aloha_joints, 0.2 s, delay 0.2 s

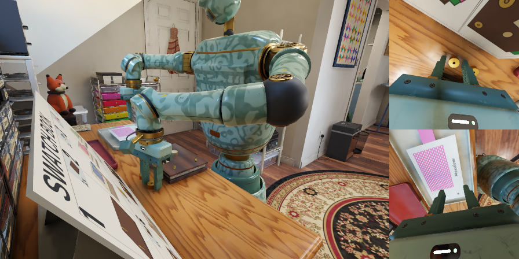R joints 106 65 -98 131 -124 103 -55, 402 -258 109, 0 1 -100, -100 0 0, 44. L joints 88 32 -90 97 106 -100 112, 521 135 16, 2 0 -100, 27 -96 1, 38. Torso joints 224. Base. Camera 714 567 317, -59 -75 -31, -79 61 2
[1.532, 0.561, -1.562, 1.690, 1.852, -1.752, 1.958, 0.35, 1.858, 1.128, -1.705, 2.293, -2.162, 1.795, -0.964, 0.40, 0.224, 0.000, 0.000, 0.000]

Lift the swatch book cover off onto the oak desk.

[1.615, 0.575, -1.561, 1.750, 1.951, -1.811, 2.006, 0.35, 1.858, 1.128, -1.705, 2.293, -2.162, 1.795, -0.964, 0.40, 0.224, 0.000, 0.000, 0.000]
